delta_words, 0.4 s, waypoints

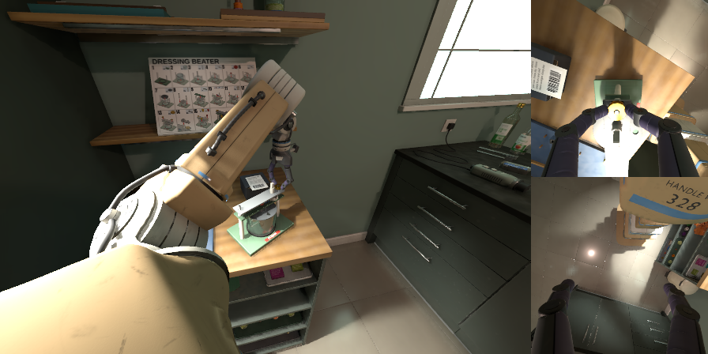R 307 142 -152, 0 100 0, -49 0 87, 126, tips 0 -74 146, 0 74 147. L 52 398 600, 1 100 0, 70 0 -72, 22, tips 0 16 145, 0 -23 146. Base. Head 61 31. Camera 567, 0 52 86, 100 0 0

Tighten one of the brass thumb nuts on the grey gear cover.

R right 0i500500500 L left 1 up 1 cw 2 close 15t500472484i500541478 B500500500 E500499
